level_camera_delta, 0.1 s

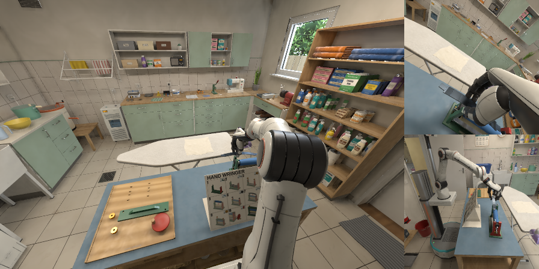R 232 577 702, -1 100 0, -16 0 99, 21, tips 21 45 177, 34 87 178, 9 87 178, -14 60 79, -31 60 73. Base. Camera 816, 0 53 85, 100 0 0

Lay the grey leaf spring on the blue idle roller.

R553504517500502499485t503515496i499492498m499493497r500500499l501500500 B500500500
